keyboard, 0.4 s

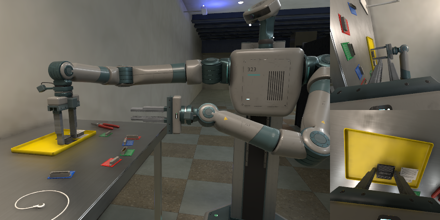R -379 255 857, 1 100 0, 21 0 98, 69. L -109 150 805, -99 0 13, 0 -100 1, 19. Camera 274, 0 17 99, 100 0 0

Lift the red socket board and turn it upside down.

R> r8 z5 L> r4
